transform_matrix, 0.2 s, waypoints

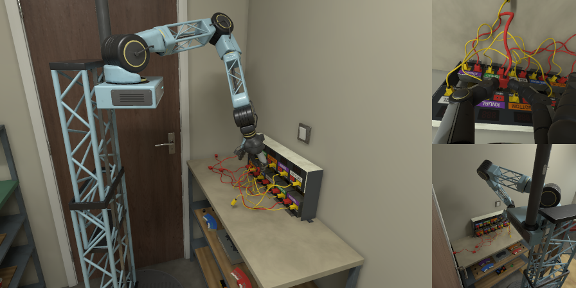R 627 65 205, 35 13 -93, -35 94 0, 15, tips 0 -21 175, 30 125 157, 0 17 177, -30 124 158. Base. Camera 285 -1076 737, 11 94 -34, 99 -11 2
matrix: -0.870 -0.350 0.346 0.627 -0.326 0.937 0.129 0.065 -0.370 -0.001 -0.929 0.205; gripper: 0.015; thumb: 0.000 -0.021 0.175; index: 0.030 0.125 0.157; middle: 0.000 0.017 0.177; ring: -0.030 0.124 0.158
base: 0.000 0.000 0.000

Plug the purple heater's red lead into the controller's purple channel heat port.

matrix: -0.869 -0.349 0.350 0.659 -0.324 0.937 0.129 0.072 -0.373 -0.002 -0.928 0.198; gripper: 0.000; thumb: 0.000 0.004 0.163; middle: 0.000 -0.018 0.158
